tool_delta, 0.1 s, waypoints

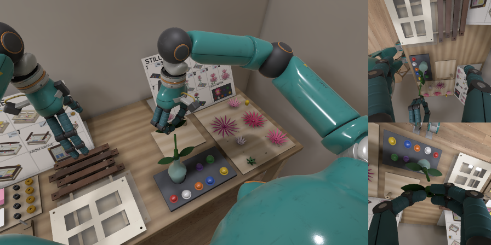R -40 464 396, -8 99 -11, -66 -13 -74, 5, tips 0 -14 130, 12 8 131, -12 9 131. L -266 406 345, 18 98 6, -32 1 95, 126, tips 0 75 145, 12 -74 147, -12 -74 147. Base. Camera 750, -1 75 66, 100 1 0

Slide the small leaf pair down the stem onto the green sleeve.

R497505502500499499495t500502499i500497498m500498499 L499500500500500501500 B500500500
